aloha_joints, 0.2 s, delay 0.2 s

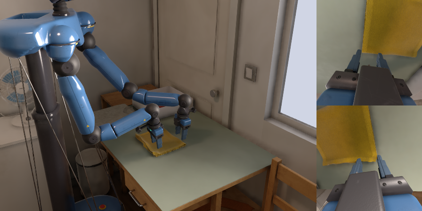R joints -19 5 104 10 -100 -7, 461 -45 74, 8 21 -97, 49 -86 -14, 46. L joints -21 38 54 -5 -99 -130, 600 39 75, -7 12 -99, -49 86 14, 49. Torso joints 717. Base. Camera 442 -1500 949, 2 91 -41, 100 -3 -2
[-0.364, 0.668, 0.948, -0.090, -1.725, -2.266, 0.52, -0.331, 0.092, 1.814, 0.173, -1.752, -0.127, 0.49, 0.717, 0.000, 0.000, 0.000]

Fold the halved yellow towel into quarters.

[-0.366, 0.676, 0.898, -0.089, -1.683, -2.261, 0.52, -0.329, 0.086, 1.784, 0.173, -1.719, -0.136, 0.49, 0.717, 0.000, 0.000, 0.000]
